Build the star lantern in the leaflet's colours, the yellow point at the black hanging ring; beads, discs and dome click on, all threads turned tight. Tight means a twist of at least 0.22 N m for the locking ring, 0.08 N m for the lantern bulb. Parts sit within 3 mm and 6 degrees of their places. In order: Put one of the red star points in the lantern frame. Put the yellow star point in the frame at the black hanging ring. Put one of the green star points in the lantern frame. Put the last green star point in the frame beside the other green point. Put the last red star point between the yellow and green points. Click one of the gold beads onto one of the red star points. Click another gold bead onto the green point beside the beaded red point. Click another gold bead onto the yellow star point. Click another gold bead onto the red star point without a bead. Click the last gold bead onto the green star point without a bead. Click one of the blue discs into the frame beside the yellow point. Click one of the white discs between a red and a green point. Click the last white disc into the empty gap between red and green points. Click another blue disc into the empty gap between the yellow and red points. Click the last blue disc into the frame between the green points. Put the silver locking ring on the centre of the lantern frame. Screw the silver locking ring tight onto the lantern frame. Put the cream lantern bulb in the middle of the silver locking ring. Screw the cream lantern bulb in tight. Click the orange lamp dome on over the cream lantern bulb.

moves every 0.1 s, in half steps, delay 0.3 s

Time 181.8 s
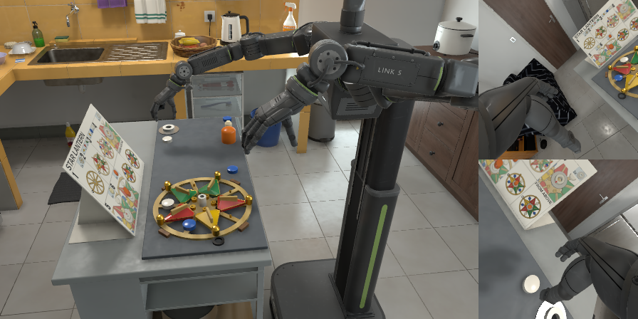C532 R422677621500600500411500455062t513502604i520577605m505576605r492534555l482533550e512613648 L515602431500600500599500511080t513510603i518411604m503410605r489410602l476412586e612570428

R503586507
R504556505
hold
hold
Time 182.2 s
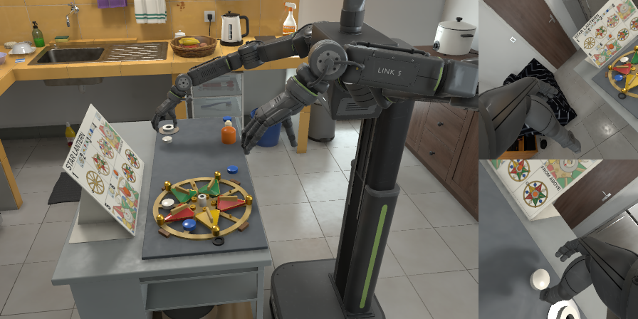C532 R422689622500600500411500455062t513502604i520577605m505576605r492534555l482533550e511620642 L515602431500600500599500511080t513510603i518411604m503410605r489410602l476412586e612570428

hold
hold
R500510500t499504500i500497500m500497500
R499520502t499506500i500495500m500495500
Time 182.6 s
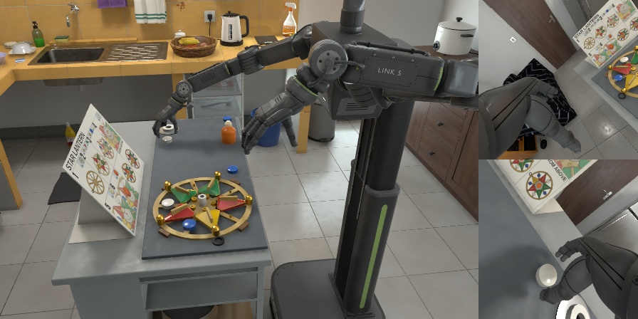C532 R422696622500600500410500456062t513502604i520577605m505576605r492534555l482533550e510624639 L515602431500600500599500511080t513510603i518411604m503410605r489410602l476412586e612570428

R500530500i500495500m500495500
R500534500t500505500i500495500m500495500
R502526501t500505500i500495500m500495500
Rt500505500i500495500m500495500
Rt500505500i500495500m500495500
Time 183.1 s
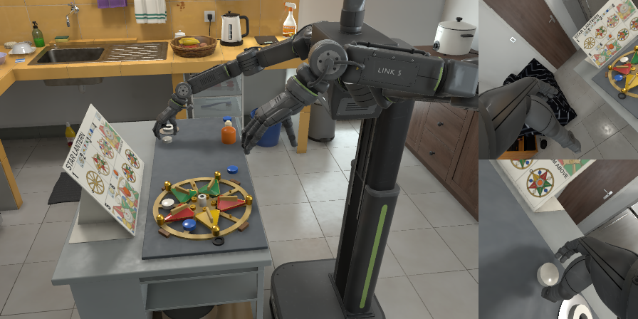C532 R422699622500600500410500456053t512507604i520572605m505572605r492534555l482533550e509625636 L515602431500600500599500511080t513510603i518411604m503410605r489410602l476412586e612570428

R503500499t500504500i500495500m500495500
Rt500504500i500495500m500495500
Rt500504500i500495500m500495500
Rt500499500i499500500m500495500
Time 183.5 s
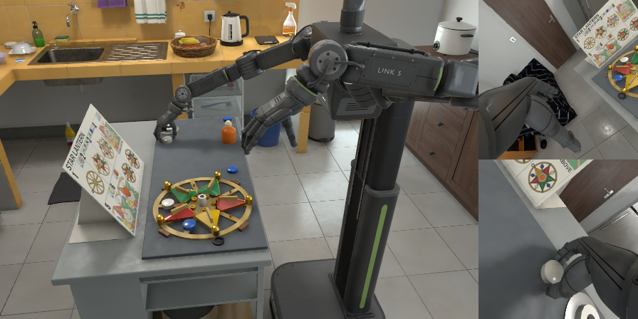C532 R421702622500600500410500456043t512511604i520567605m505567605r492534555l482533550e509627633 L515602431500600500599500511080t513510603i518411604m503410605r489410602l476412586e612570428

Rt500501500i500499500m500499500
Rt501510499i499496499m500497499r500500499l500500499
Rt502519496i499491498m500494497r500500497l500500498
Rt501513498i500494499m500495498
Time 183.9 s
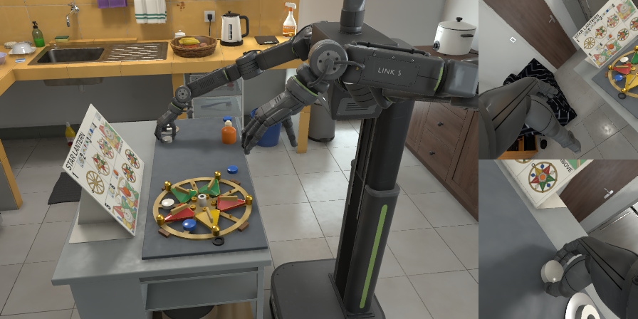C532 R421702622500600500410500456036t512514605i520563605m505561605r492534555l482533550e509627633 L515602431500600500599500511080t513510603i518411604m503410605r489410602l476412586e612570428

Rt501514497i500493499m500494498l500500498
Rt501514497i499492498m500493498r500500498l501500498
Rt501516497i499490498m500491498r500500498
Rr500500498l500500498
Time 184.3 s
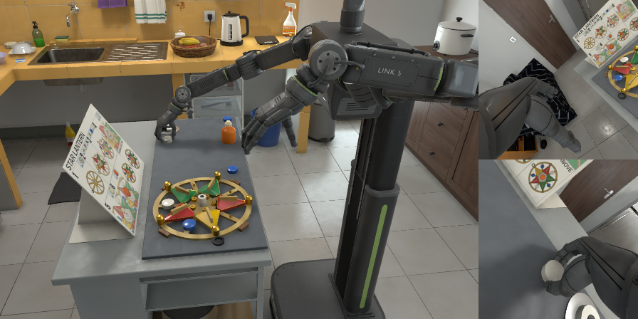C532 R421702622500600500410500456033t513516604i520562605m505561605r492534553l482533548e509627633 L515602431500600500599500511080t513510603i518411604m503410605r489410602l476412586e612570428

Rt501517497r500500498l500500498
R503496499t501518496r500500498
R504480498r500500498l500500498
R507462493500496500500t501519495i498490498m499491497r500501498
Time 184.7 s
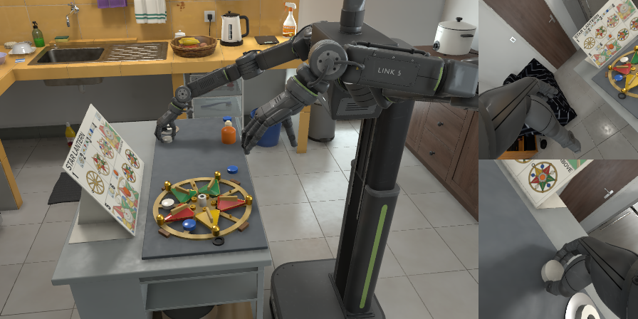C532 R421702622500600500410500456032t513516604i520561605m506560605r492534551l483533546e509627633 L515602431500600500599500511080t513510603i518411604m503410605r489410602l476412586e612570428

R524440471500484500500l500501499e517462557
R545428443500468500500t501521495i498489498m499490497l500501499e524454569
R571428410500452500500t502522494m500489496r500501499e529454569
R589438387498440499500i499488497l500501499
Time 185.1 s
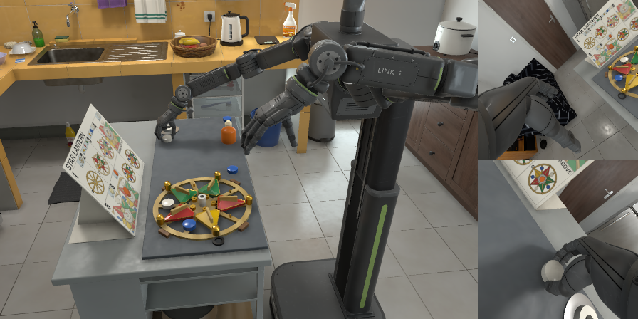C532 R422700622500600500410500456032t513516604i520561605m506560605r492534549l482534544e509626635 L515602431500600500599500511080t513510603i518411604m503410605r489410602l476412586e612570428

R601450370498430499500
R604460360498426499500t501522494r499501499
R605470356498422499500
R606478354498422499500e491502489
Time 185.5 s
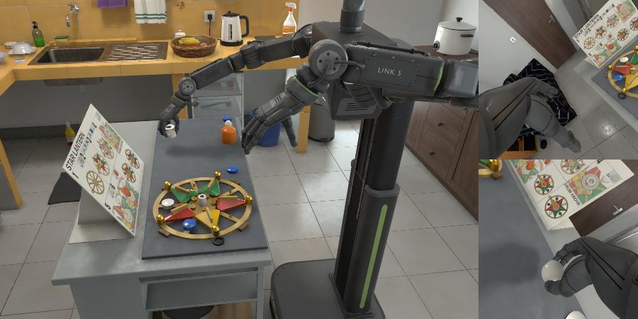C532 R429690611499600501421500438032t513517604i520561605m505560605r492535548l482535543e513619646 L515602431500600500599500511080t513510603i518411604m503410605r489410602l476412586e612570428

R608484355498422499500e482506476
R608490355498422499500e474510463
R609494354499422497500e468516450
R609500354499422497500e463522437
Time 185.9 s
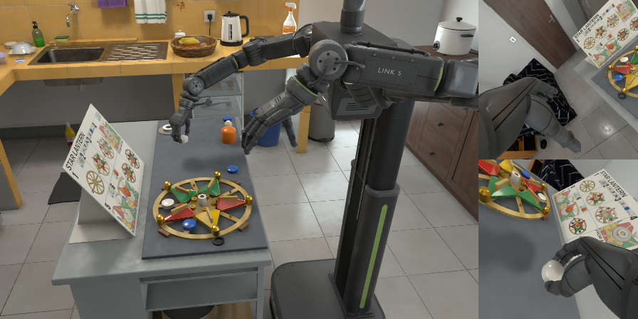C532 R443685592499600501446500416032t512516604i520561605m505560605r491536547l482535543e515619648 L515602431500600500599500511080t513510603i518411604m503410605r489410602l476412586e612570428

R609504354499420497500e459526425
R608510355498422499500e458528412
R607518357498422499500e459532399
R603524359498424499500e462534386
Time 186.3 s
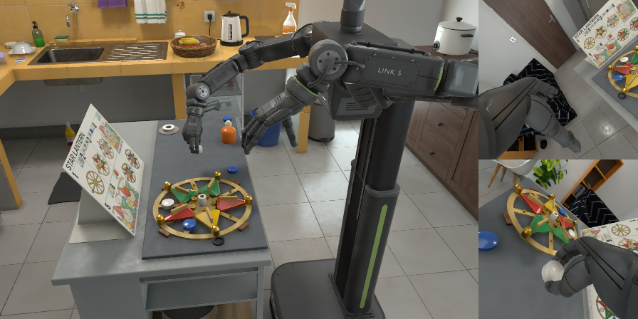C532 R461684567499600501489501401031t512516604i520561605m505560605r491536547l482535543e511620642 L515602431500600500599500511080t513510603i518411604m503410605r489410602l476412586e612570428

R598536370500430500500e470536382
R586544384500438500500e479536383
R566550414500454500500
R545548443498468499500
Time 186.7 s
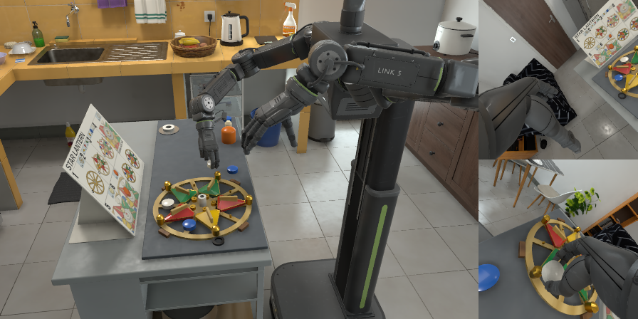C532 R477687545500600500531500405031t512516604i520561605m505560605r491536547l482535543e504625628 L515602431500600500599500511080t513510603i518411604m503410605r489410602l476412586e612570428

R526534472
R512520489
hold
Rt503522494
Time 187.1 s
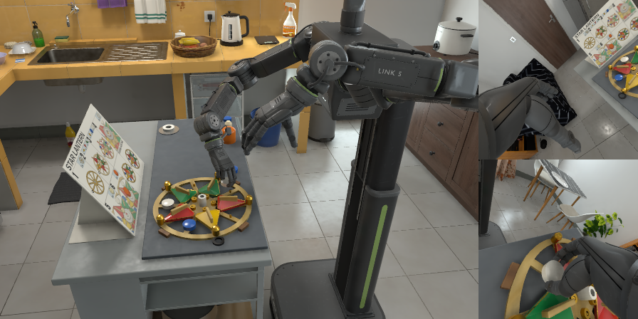C532 R488694529500600501556501417031t512516604i520561605m505560605r491536547l482535543e502630612 L515602431500600500599500511080t513510603i518411604m503410605r489410602l476412586e612570428

R502498501499500502500
hold
hold
R504500505
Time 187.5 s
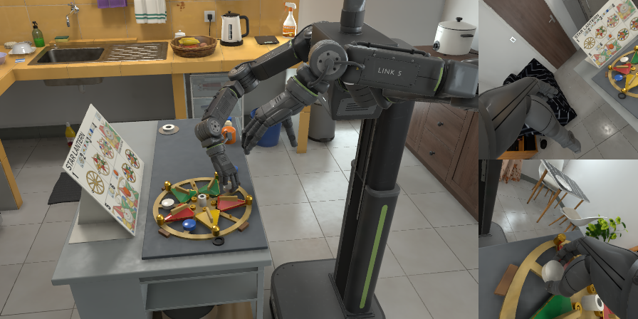C532 R489696528500600500559500419031t512516604i520561605m505560605r491536547l482535543e503632609 L515602431500600500599500511080t513510603i518411604m503410605r489410602l476412586e612570428

R507502507
hold
hold
R503502502
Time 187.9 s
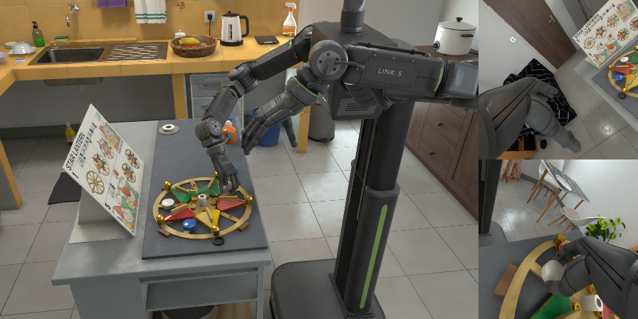C532 R490696527500600500559500419031t513517604i520561605m505560605r491536547l482535543e503632610 L515602431500600500599500511080t513510603i518411604m503410605r489410602l476412586e612570428

R503502502
R503506502
R502506501
R502508501
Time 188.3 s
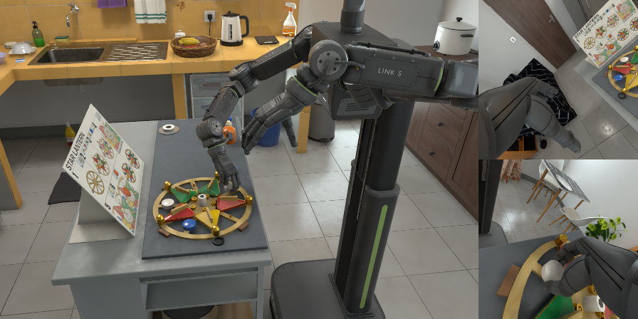C532 R490697528500600500559500419031t513517604i520561605m505560605r491536547l482535543e503632610 L515602431500600500599500511080t513510603i518411604m503410605r489410602l476412586e612570428

R502508501
hold
hold
hold
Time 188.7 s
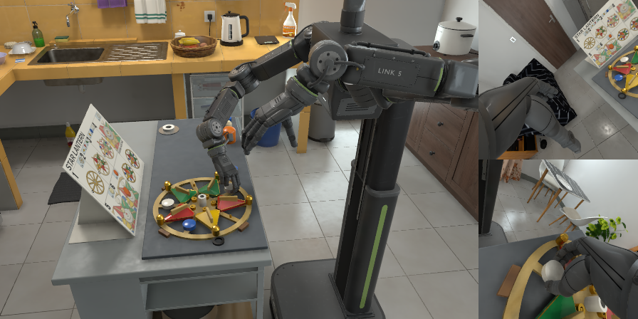C532 R490698528500600500559500419031t513517604i520561605m505560605r491536547l482535543e503632610 L515602431500600500599500511080t513510603i518411604m503410605r489410602l476412586e612570428

hold
R502504504t503533488i497483495m500484494
R501510503t504540482i497478493m499480492
R501514503t504541481
R502514501t504542480i498476492m499478491
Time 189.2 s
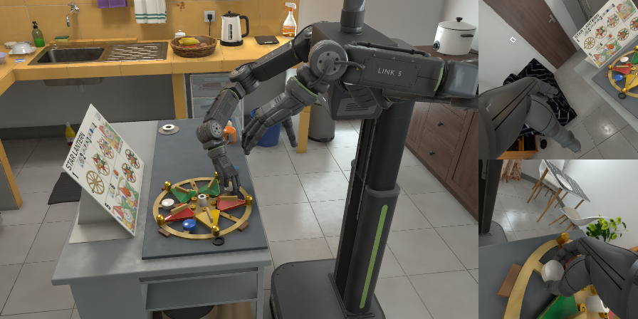C532 R490699528500600500559500419031t513517604i520561605m505560605r491536547l482535543e503633610 L515602431500600500599500511080t513510603i518411604m503410605r489410602l476412586e612570428

R502514501
R501518503
R502520504
R502524504
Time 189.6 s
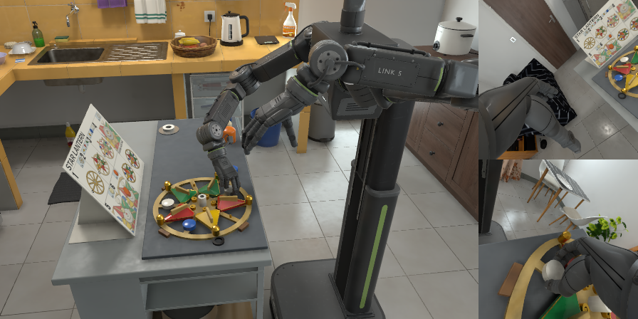C532 R490700528500600499559500419030t513518604i521560605m505560605r491536547l482535543e504634609 L515602431500600500599500511080t513510603i518411604m503410605r489410602l476412586e612570428

Rt505542480i495479493
hold
hold
R501510503t504533487i497484495m499484494
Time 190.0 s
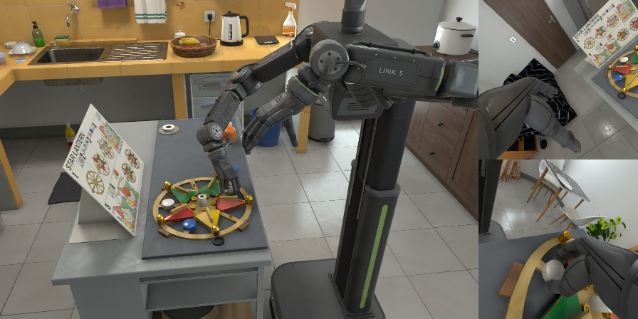C532 R490701528500600499559499419029t513517604i522559605m506559604r491536547l482535543e504634609 L515602431500600500599500511080t513510603i518411604m503410605r489410602l476412586e612570428

R501500503t501512498i499494499m500494499
R501498503t500499500i501500500m500500501
R501496503i500501500m500501500
R499494504t500499500i500502500m500502500
R501488506t500499500i500502500m500502500
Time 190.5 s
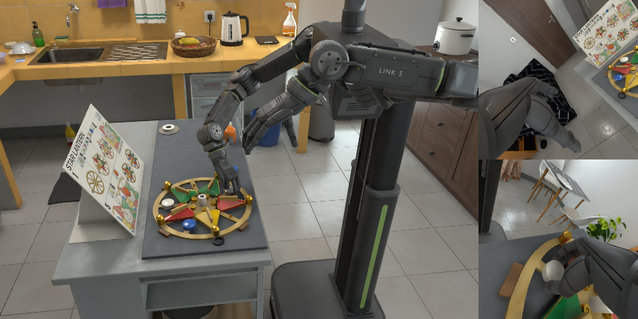C532 R491701528500600499559500419031t512516604i522559605m506560604r491536547l482535543e504634609 L515602431500600500599500511080t513510603i518411604m503410605r489410602l476412586e612570428

R502474504t500495499i500506500m500506500r500499501l500500501
R499456509t500491500i499512500m500512500
R489440538500504500500i498513500m500514500r500498505l501498504e488464543
R478434574500510500500t500496500i498506500m500507500r500499504l501498505
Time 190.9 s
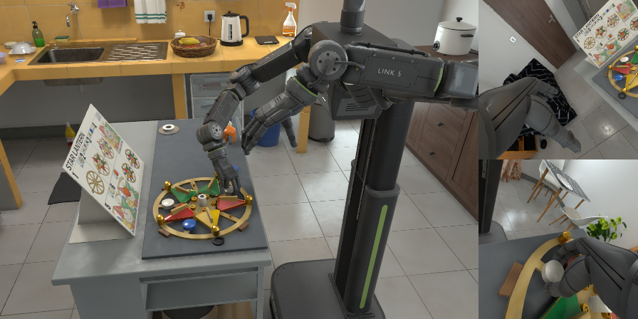C532 R490700528500600500559500419037t513513604i522562605m506563605r491536547l482535543e504634609 L515602431500600500599500511080t513510603i518411604m503410605r489410602l476412586e612570428

R464438616500516500500i499500500m499500500
R459448645501520498500t500501500r500500502
R456460665501522498500l500500501
R457468673501524498500m500499500r500500502l500500501e549460626
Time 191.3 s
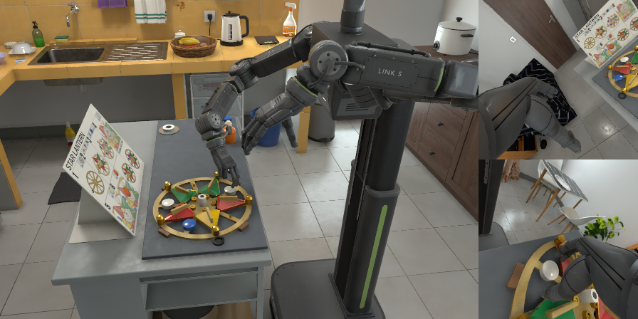C532 R488691534499600500557500418056t512506604i520574605m506575605r491534551l482533547e503630615 L515602431500600500599500511080t513510603i518411604m503410605r489410602l476412586e612570428

R461476678500524500500l500500501e558460620
R467482680500524500500r500500502l500500501e563460611
R473486681500524500500e571464602
R480490683501524498500l501500501e574464592
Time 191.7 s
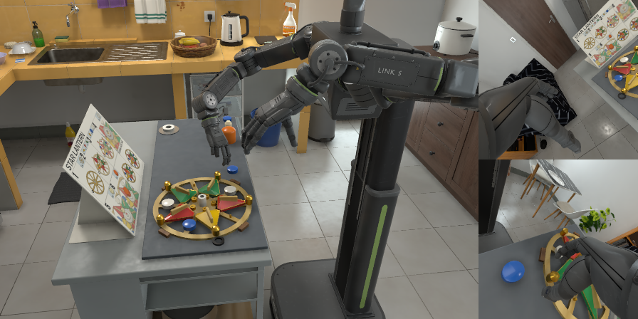C532 R481685558500600500546500411053t512506604i520572605m505573605r491534553l482533549e507624634 L515602431500600500599500511080t513510603i518411604m503410605r489410602l476412586e612570428

R484494684501526498500r500500501e575464583
R491496684501526498500e574464573
R497498683500526500500e572464565
R503500684500524500500
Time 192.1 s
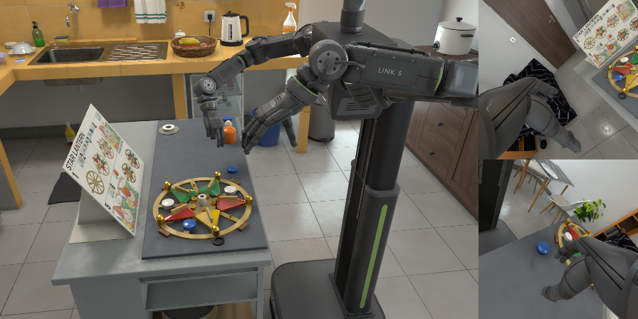C532 R477683586500600499535500406053t512506604i520572605m505573605r491534555l482533550e518618651 L515602431500600500599500511080t513510603i518411604m503410605r489410602l476412586e612570428

R508504683502524501500
R514506682503526499500
R522510680503526499500
R528514679500526500500
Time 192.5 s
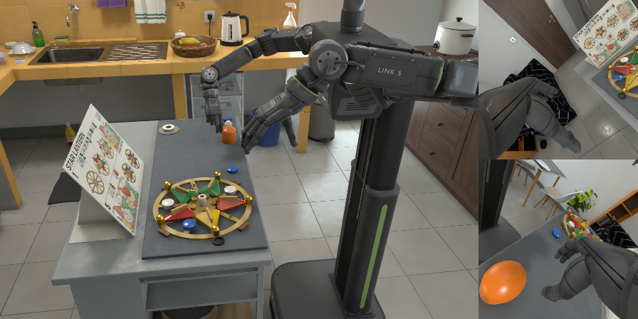C532 R476683614500600499522499402053t512506604i520572605m505573605r491534555l482533550e529612662 L515602431500600500599500511080t513510603i518411604m503410605r489410602l476412586e612570428

R533520678500524500500
R537526676502524501500
R541534663503522499500
R539544644503520499500
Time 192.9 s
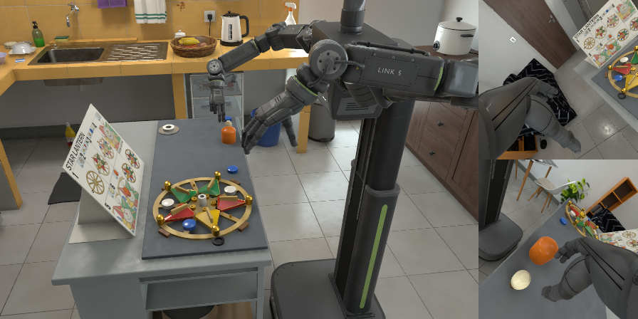C532 R478684638500600499510499400053t512506604i520572605m505573605r491534555l482533550e539608668 L515602431500600500599500511080t513510603i518411604m503410605r489410602l476412586e612570428

R531550605503514499500
R520552564e479530484
R512540529502504501500
hold
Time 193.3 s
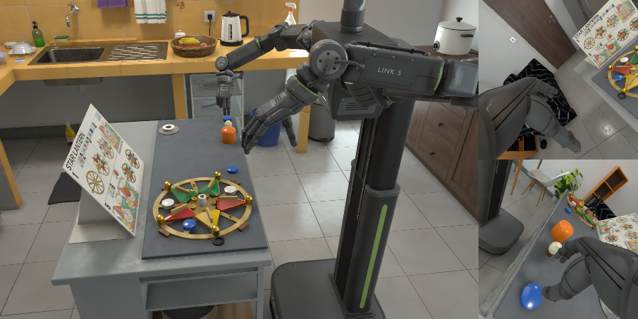C532 R483689664500600499497499400053t512506604i520572605m505573605r491534555l482533550e542609669 L515602431500600500599500511080t513510603i518411604m503410605r489410602l476412586e612570428

hold
hold
hold
hold
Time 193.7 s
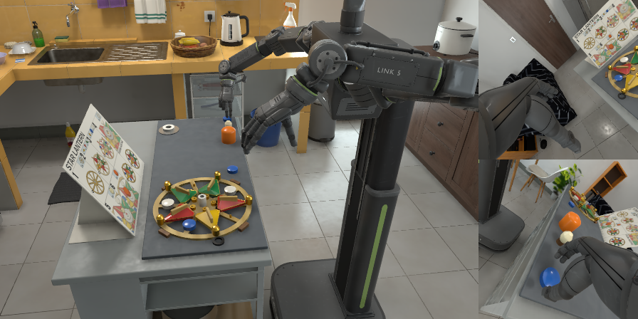C532 R486696672499600499493499400053t512506604i520572605m505573605r491534555l482533550e539613667 L515602431500600500599500511080t513510603i518411604m503410605r489410602l476412586e612570428

hold
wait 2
R502498497
hold
hold
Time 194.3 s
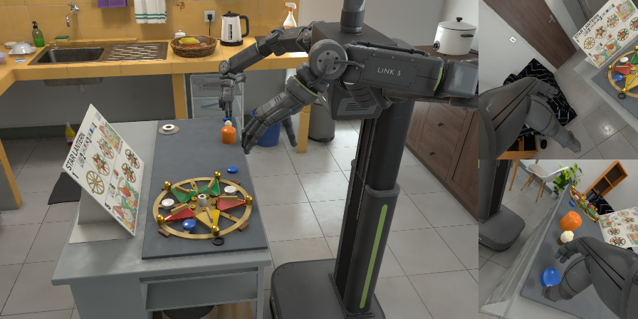C532 R486696672499600500493500400053t512506604i520572605m505573605r491534555l482533550e539613667 L515602431500600500599500511080t513510603i518411604m503410605r489410602l476412586e612570428

hold
R490500501501500498500
R482500502
R482498502501502498500
hold
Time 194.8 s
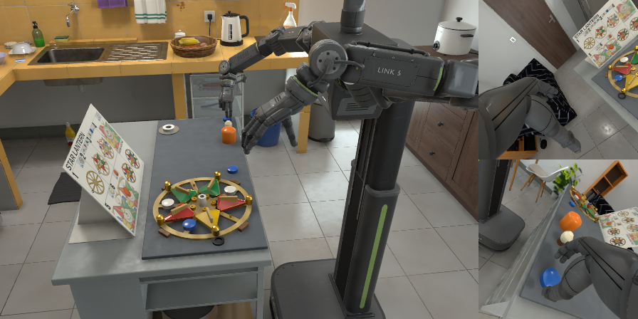C532 R486696672499600500493500400053t512506604i520572605m505573605r491534555l482533550e540613667 L515602431500600500599500511080t513510603i518411604m503410605r489410602l476412586e612570428

R496498499
R500498500500500500500
hold
hold
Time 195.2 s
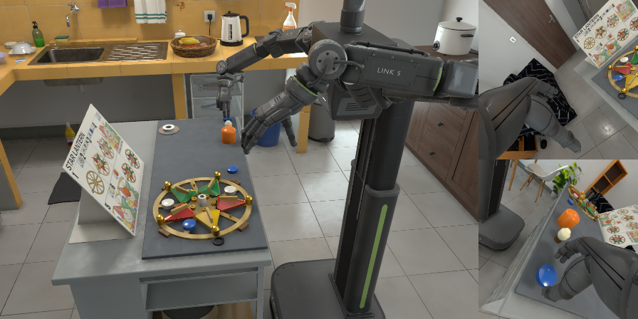C532 R483696672500600500493500400053t512506604i520572605m505573605r491534555l482533550e537615665 L515602431500600500599500511080t513510603i518411604m503410605r489410602l476412586e612570428

hold
R503512499t500503500i500497500m500497500
R504522498t500506500i500495500m500495500
R504532498i500495500m500495500
R503534499t500505500i500495500m500495500
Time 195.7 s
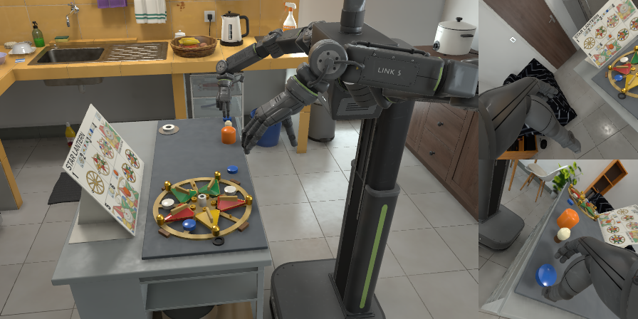C532 R483696672501600500493500400053t512506604i520572605m505573605r491534555l482533550e536615665 L515602431500600500599500511080t513510603i518411604m503410605r489410602l476412586e612570428

R503526499t500504500i500495500m500495500
Rt500504500i500495500m500495500
Rt500504500i500495500m500495500
Rt500501500i500495500m500495500
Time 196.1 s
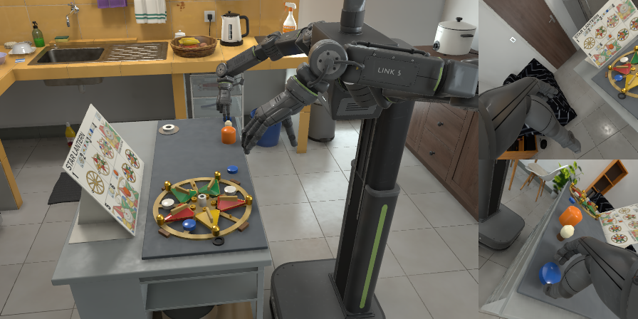C532 R483699672501600500493500400044t512511604i520567605m505568605r491534555l482533550e535618663 L515602431500600500599500511080t513510603i518411604m503410605r489410602l476412586e612570428

Ri499500500m501500500
Rt501509499i499497499m500497499r500500499l500500499
Rt502518497i499494499m500494498r500500497l500500498
Rt502523494i499489498m499490497
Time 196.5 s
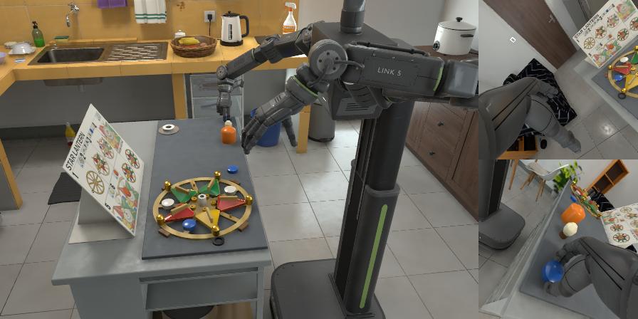C532 R483702672501600500493500400035t512514605i520561605m505562605r491534555l482533550e534620662 L515602431500600500599500511080t513510603i518411604m503410605r489410602l476412586e612570428

Rm500490497l501500498
Rt501522494i499487497m500487496r500500498l501500498
Rt501517496i499488498m500489497r500500498
Rt500514497i499490498m500490497r500500498l500500498
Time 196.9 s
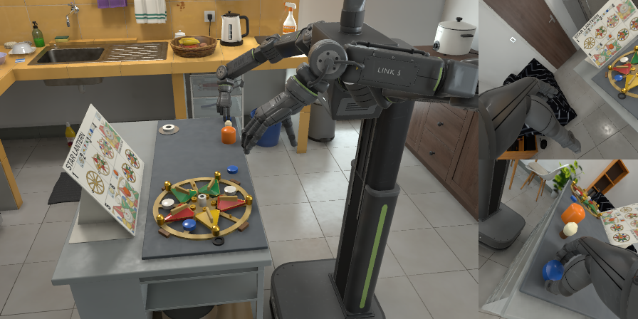C532 R483702672501600500493500400032t513518604i520561605m505562605r491534553l482533548e534620662 L515602431500600500599500511080t513510603i518411604m503410605r489410602l476412586e612570428

R500496500r500500498l500500498
R501480498t501516497i498492499m500492498r500500498
R499462494r500501498l500500498
R495440471
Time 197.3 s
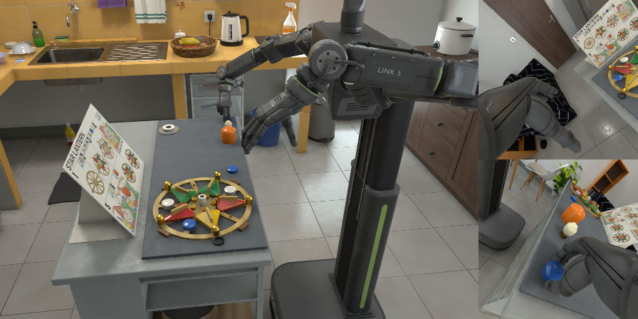C532 R483702672501600500493500400032t513517604i521560605m505561605r491534551l482533546e534620662 L515602431500600500599500511080t513510603i518411604m503410605r489410602l476412586e612570428

R489424440500502500500
R482424400i499492498r500501498l500501499
R477430368497504501500t502518495i499490497m499490497
R477444343497504501500t502521495i499489497m499489497
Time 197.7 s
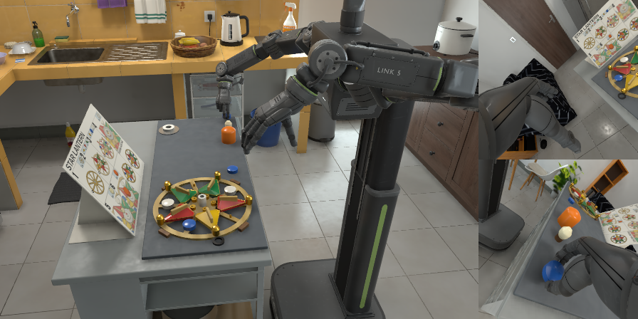C532 R483697670501600500493501400032t512517605i520561606m506561605r492535549l482533544e536616665 L515602431500600500599500511080t513510603i518411604m503410605r489410602l476412586e612570428

R476454333497506501500t502523494i499489497m499489496r500501499l500501500
R479462328e489490498
R482468325497506501500l500501500e475498491
R484474324
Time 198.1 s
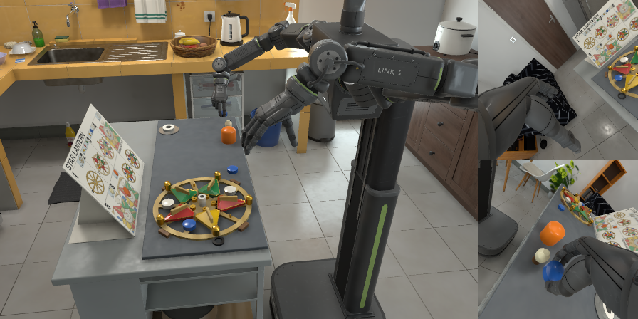C532 R479687651501600501491501400031t512517604i520560605m505561605r492535547l482534543e542608669 L515602431500600500599500511080t513510603i518411604m503410605r489410602l476412586e612570428

R488480322499504502500
R491482321499504502500
R494484321499506502500
R498488321
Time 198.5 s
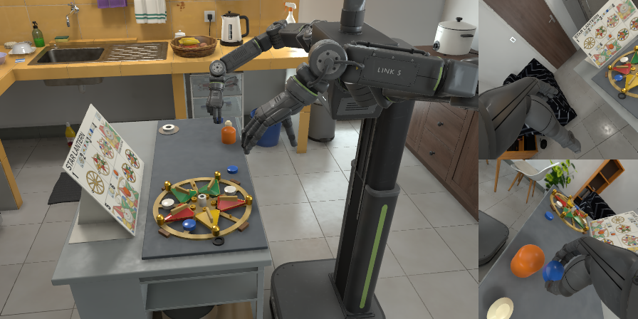C532 R476682625501600501488501401031t512517604i520560605m504561605r492536547l481535543e540607669 L515602431500600500599500511080t513510603i518411604m503410605r489410602l476412586e612570428

R502490324497506501500e429530448
R506494324e423528439
R509496324497506501500
R513498324
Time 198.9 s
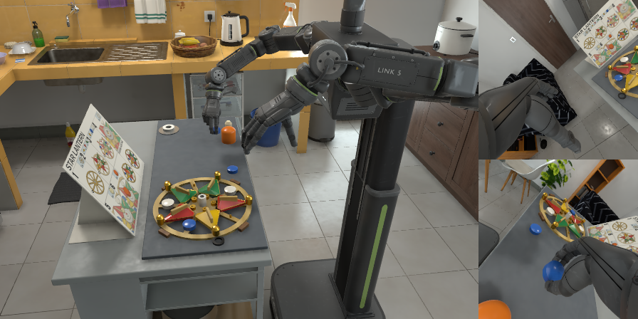C532 R475681598501600501486501401031t512517604i520560605m504561605r492536547l481535543e532611664 L515602431500600500599500511080t513510603i518411604m503410605r489410602l476412586e612570428

R518500325499506502500
R522504325
R524506326499506502500
R528510327e436542379
